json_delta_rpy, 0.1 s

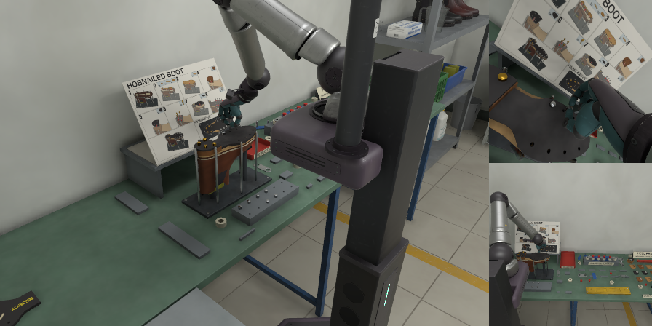R 539 -88 236, 3 0 -100, 100 1 3, 2, tips 18 34 106, 19 57 108, 7 44 67, -10 41 60, -21 40 54. Base. Camera -424 847 846, 60 -63 -49, -73 -69 0

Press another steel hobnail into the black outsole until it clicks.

{"arm": {"position": {"x": -0.3, "y": 0.3, "z": -1.2}, "grip": 0.00}}
